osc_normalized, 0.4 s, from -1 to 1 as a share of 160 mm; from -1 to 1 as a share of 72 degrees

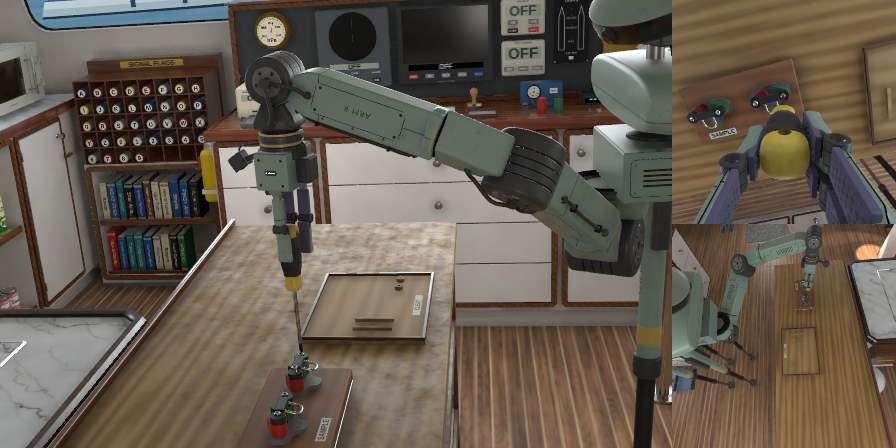R 728 187 247, 0 1 -100, -35 -93 0, 31. Base. Camera 584 1419 685, 6 -95 -31, -100 -4 -7

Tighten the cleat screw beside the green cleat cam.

[0.002, 0.001, -0.043, -0.001, 0.002, 0.056, 1.00, 0.000, 0.000, 0.000]
